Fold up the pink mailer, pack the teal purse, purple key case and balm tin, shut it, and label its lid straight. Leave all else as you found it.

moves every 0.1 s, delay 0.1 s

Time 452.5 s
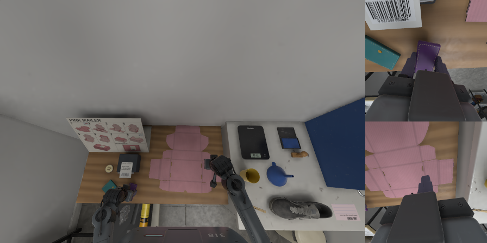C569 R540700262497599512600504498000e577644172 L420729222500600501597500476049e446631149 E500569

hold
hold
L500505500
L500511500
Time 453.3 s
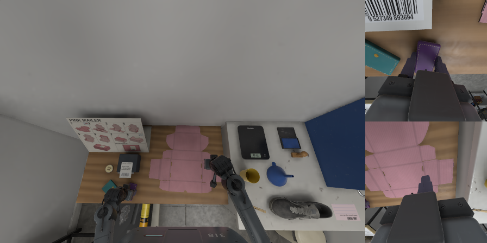C569 R540700261497599512600504498000e577644172 L420737222500600500597500476056e441633151 E500569

hold
hold
L500495500
L500488500
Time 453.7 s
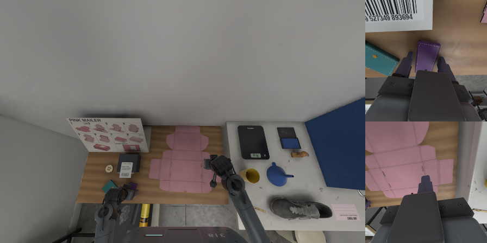C569 R540700261497599512600504498000e577644172 L420736222500600500597500476065e442632150 E500569

L500478500
L501472500
L500481500
L500494499
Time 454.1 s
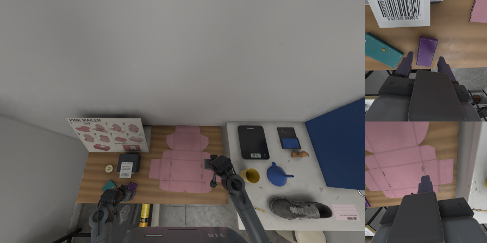C569 R540700261497599512600504498000e576644172 L420727222500600500597500476065e446630148 E500569

hold
L500500500
L501500501500500500460
R500502500 L506500505500499500460
R500505500 L513501510500498500460
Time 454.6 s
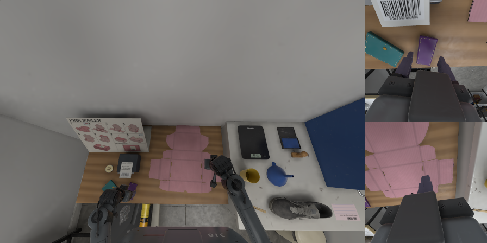C569 R540701261497599512600504498000e577644172 L421726223500600500597500477065e446630148 E500569

R501510500499500500500 L523501518500497500500
R501514500498500499500 L532502526500497500500
R500519500498500499500 L538502531500496500460
R501524500497501499500 L541502532500496500460
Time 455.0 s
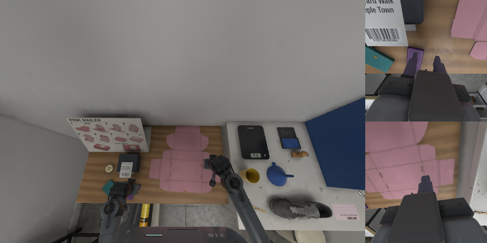C569 R540707261498600509600503498000e577645174 L434727233500600500598500482028e440633152 E500569

R501527498497501499500 L542502530500496500472
R500528499497500499500 L541502530500496500500
R501528499497500499500 L541502531500496500500
R500528499497500500500 L541502532500496500500
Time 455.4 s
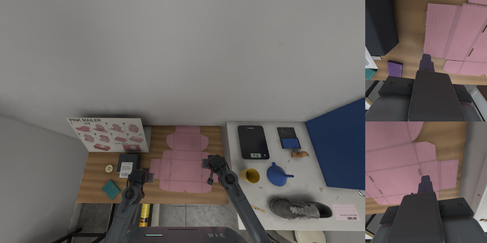C569 R540719261499600504600501497000e577646178 L452728247500600500599500488000e430641165 E500569

R500526499497500500500 L541502532500495499500
R501524499497501499500 L541502531500495499500
R501520500 L538504528500496500500
R500517500499500500500 L532507525500497500500
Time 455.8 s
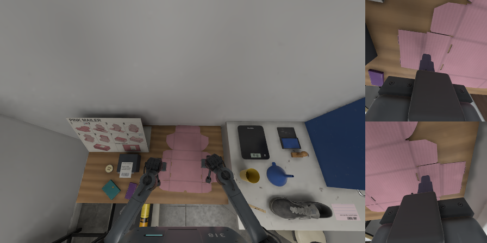C569 R540730261500600500600500496000e576648182 L470730260500600500600500495000e433649182 E500569

R500515500 L520513514
R500513500 L509518505
R499511499 L502515501
R500508499 L500509500
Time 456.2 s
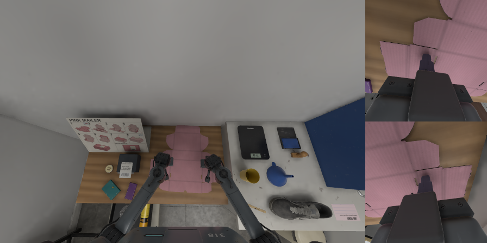C569 R540736260500600500600500496000e575648184 L475736264500600500600500496000e438650189 E500569

R500506500 L500507500
R500507500 L500507500
hold
R500508500
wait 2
R499505495 L499505495
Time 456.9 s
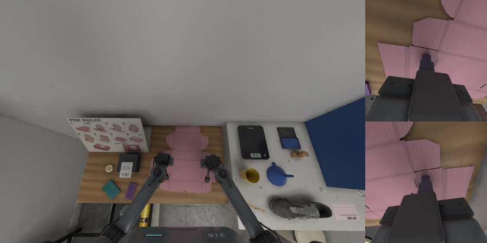C569 R540737261500600500600500496000e575649184 L475737264500600500600500496000e438650189 E500569

R497503490 L497503489
R496503484 L496502484
R495503481 L495503481
R496503482 L495503483500499500500
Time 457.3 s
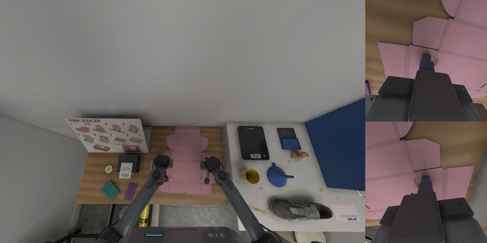C569 R539736257500600500600500496000e577647181 L474736261500600500600500496000e436649185 E500569

R496503484 L495503483
R496503483 L496503483
R496503483 L496503482
R496503482 L496503483
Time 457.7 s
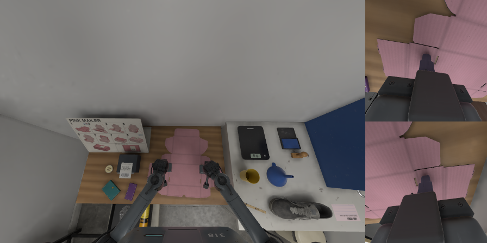C569 R538737252500600500600500496000e579646178 L473737255500600501600500497000e434648180 E500569

R496503482500499500500 L495503482
R496503483 L495503483
R497503483 L496503483
R497503484 L496503483
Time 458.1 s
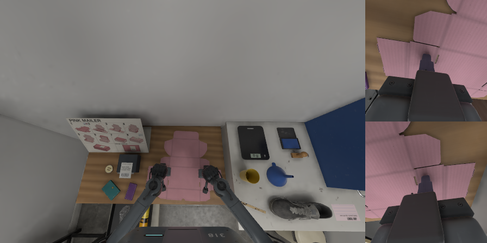C569 R536737246500600501600500497000e583645176 L472737249500600501600500497000e431646175 E500569

R497503485499499500500 L497503483499499500500
R498503484 L497503482
R499503484 L498503482
R500503485499499500500 L499503482
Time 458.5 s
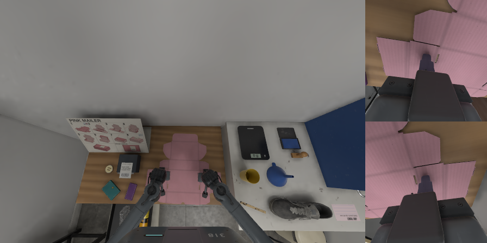C569 R536737241500600501600500498000e585643174 L471737244500600500600500498000e429645171 E500569

R500503486 L500503483499499500500
R501503485 L501503483
R501503485500499500500 L501503483500499500500
R503503487 L503503484500499500500
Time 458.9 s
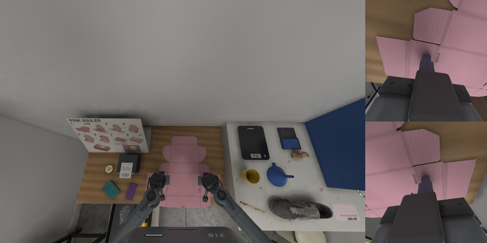C569 R536737236500600500600500499000e588642172 L471737238500600500600500499000e428643168 E500569

R506503488499499500500 L506503484499499500500
R510503489499499500500 L509503485499499500500
R512503491 L511503487
R509503494500499499500 L508503492
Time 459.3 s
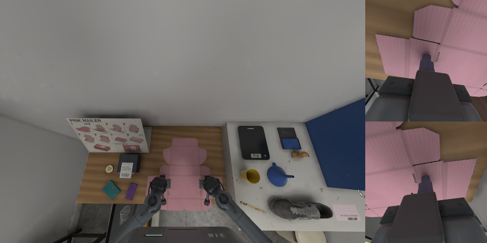C569 R538737232499600500600501500000e590640169 L473737233500600500600500501000e427642167 E500569

R505503497 L504503496
hold
hold
R503498498500498500500 L502495498502499499500
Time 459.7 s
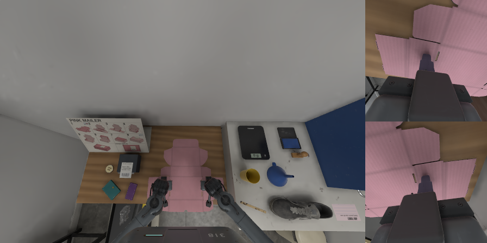C569 R539737232500600500600500501000e590640170 L474737232500600500600500501000e427642168 E500569

R503492499500495500500 L503487500505500499530
R500483503500490499500 L507481510510500500500
R496479510500486499500 L510479523514500500500
R493484521500483500500 L518486535516501500500
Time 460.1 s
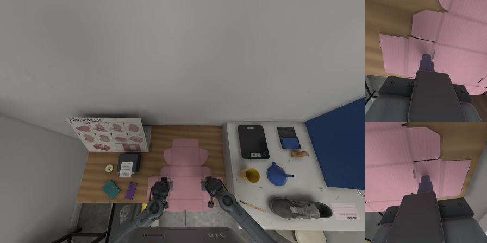C569 R539730233501600500599499515000e594639171 L477729236500599514600500501000e420642171 E500569

R490492529500482500500 L523495543516501500500
R488497534500482500500 L525498548516500500500
R487499536501482500500 L525498548517500500500
R487500535500482500500 L525499546517501500500e520510527
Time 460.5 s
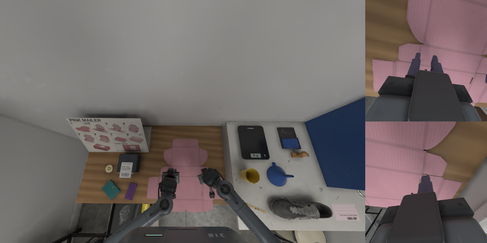C569 R534728247501600501591499542000e587645180 L488728257500592539600500500030e427648182 E500569

R487500535500482500500 L525499545517501500500e521509527
R487500535501483500500 L523500543516500500500
R488499535501483499500 L520503537513500500500
R487499534500482499500 L513511523508501500500
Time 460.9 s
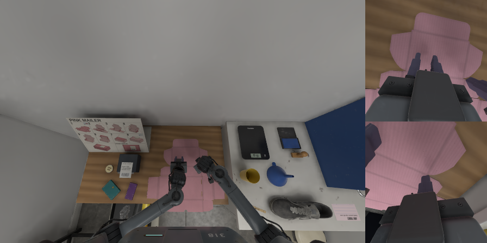C569 R528728263501600502576498565000e579649193 L498728275500581559600500499030e436651193 E500569

R486499535500482500500 L505518510
R486500535500483500500 L500516501501500500500
R487500535500483500500 L500510500
R488499535501482500500 L500507500
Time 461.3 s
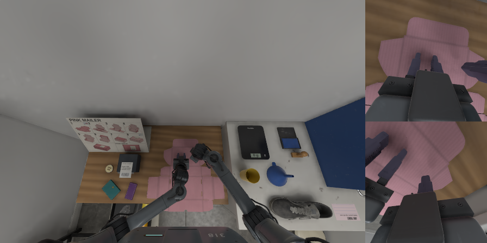C569 R522728278501600502556498583000e572651207 L499734278500579562600500499030e440651195 E500569

R487499535501482500500 L499506500
R488500535500482500500 L499506499
R487499535500482500500
R488499535501483500500
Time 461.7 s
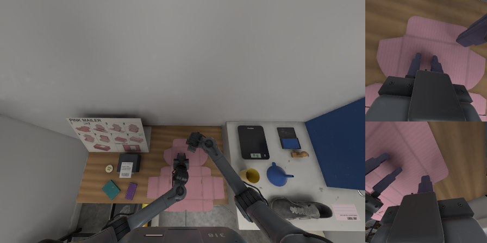C569 R517728294500600503530497595000e566650224 L499735278501578562600500499030e440651195 E500569

R487499534501483500500
R488499534500482499500
R488499532500483499500
R494499520500490500500
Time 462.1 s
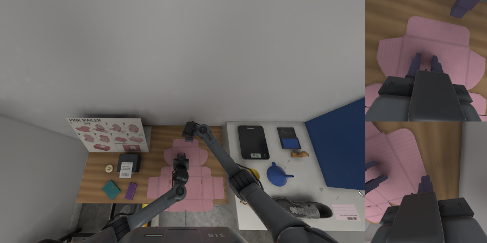C569 R511727309501600503504497600000e560643242 L499734278501578562600500499030e440651195 E500569

R498499506
hold
hold
R501507499
